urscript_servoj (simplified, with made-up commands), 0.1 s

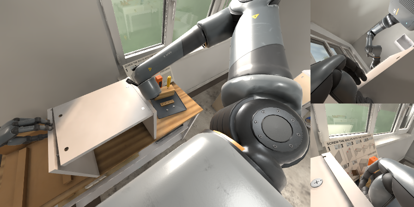R joints 104 73 -118 126 -136 67 -24, 518 -213 1046, 39 25 -88, 55 -84 0, 0, tips 15 43 106, 24 51 109, 6 44 71, -13 40 63. L joints 45 84 -77 90 6 75 55, 484 228 1110, 0 -75 -66, 0 66 -75, 38, tips 16 -13 124, 25 -67 124, 6 -69 124, -13 -41 63. Torso joints 768. Base. Head -33 54. Camera 112 -39 1519, 50 -32 -80, -54 -84 0
right: servoj([1.8075, 1.2782, -2.0522, 2.1953, -2.3776, 1.1774, -0.4109])
right: rq_move(255)
right: set_thumb([0.015, 0.043, 0.106])
right: set_index([0.024, 0.051, 0.109])
right: set_middle([0.006, 0.044, 0.071])
right: set_ring([-0.013, 0.040, 0.063])
left: servoj([0.7831, 1.4651, -1.3508, 1.5669, 0.1052, 1.3026, 0.9541])
left: rq_move(153)
left: set_thumb([0.016, -0.013, 0.124])
left: set_index([0.025, -0.067, 0.124])
left: set_middle([0.006, -0.069, 0.124])
left: set_ring([-0.013, -0.041, 0.063])
set_torso([0.768])
set_base([0.000, 0.000, 0.0000])
set_head([-0.5678, 0.9339])

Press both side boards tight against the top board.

right: servoj([1.8116, 1.2830, -2.0534, 2.1955, -2.3728, 1.1810, -0.4169])
right: set_thumb([0.017, 0.043, 0.107])
right: set_index([0.024, 0.050, 0.108])
right: set_middle([0.006, 0.044, 0.070])
right: set_ring([-0.013, 0.041, 0.062])
left: servoj([0.7312, 1.4069, -1.3583, 1.4990, 0.2036, 1.4166, 0.8744])
left: rq_move(115)
left: set_thumb([0.016, -0.010, 0.124])
left: set_index([0.026, -0.079, 0.124])
left: set_middle([0.006, -0.079, 0.124])
left: set_ring([-0.013, -0.041, 0.065])
set_torso([0.767])
set_base([0.000, 0.000, 0.0001])
